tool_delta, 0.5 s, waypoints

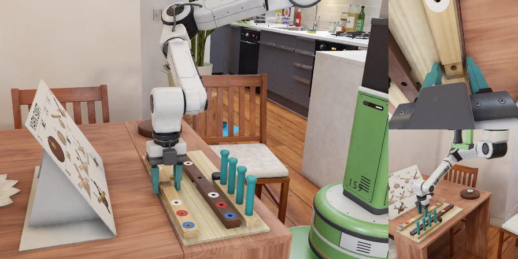R -62 463 898, 0 100 0, -95 0 -31, 48. Base. Camera 485, 1 32 95, 100 -2 0

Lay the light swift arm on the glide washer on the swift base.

R500501500500500500475 B500500500
